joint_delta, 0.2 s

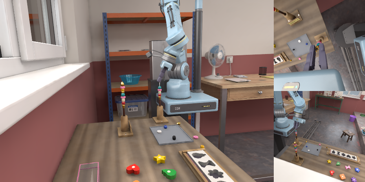R joints 50 14 34 127 -61 57 -77, 381 -205 205, -9 -41 -91, -98 21 0, 10. Torso joints 496. Camera 1278 -432 330, -97 13 -19, 14 99 -4

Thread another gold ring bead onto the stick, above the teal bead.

R488521492510477484541514
